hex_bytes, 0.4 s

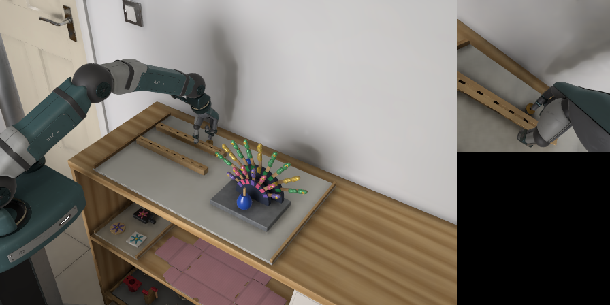R -87 1028 1386, -21 96 -21, 68 29 68, 30, tips 15 15 125, 15 78 125, 6 44 74. Base. Camera 1075, 0 62 79, 100 0 0

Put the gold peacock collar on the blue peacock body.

7FA809838800800800AFA800800800800800800800800800800800800
